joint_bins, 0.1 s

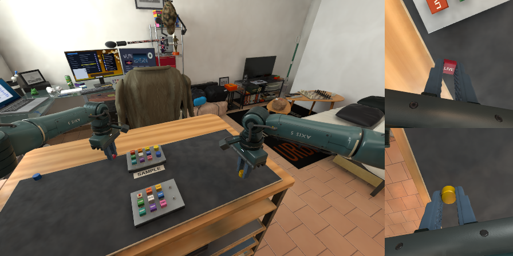R joints 86 35 -92 89 -93 86 -60, 505 -160 70, 0 0 -100, 91 41 0, 21. L joints 87 35 -100 46 -83 80 -89, 607 358 39, 0 0 -100, -99 16 0, 18. Torso joints 362. Base. Camera 119 3 491, 84 3 -53, 3 -100 0

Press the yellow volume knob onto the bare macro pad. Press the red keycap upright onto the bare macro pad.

128 128 128 128 128 128 128 0 130 130 128 133 128 129 144 0 128 128 128 128
